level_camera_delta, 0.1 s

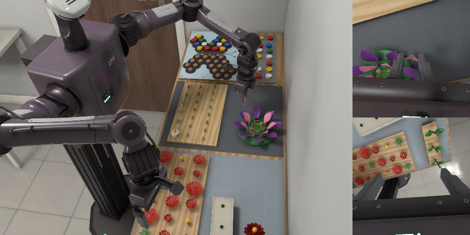R -148 813 444, 0 100 0, -40 0 -91, 110. L 181 1075 1094, -4 100 2, 54 0 84, 26. Base. Camera 1191, -8 73 68, 99 11 0

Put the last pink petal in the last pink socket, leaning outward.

R500500500500500500500 L524499474500554500496 B500500500
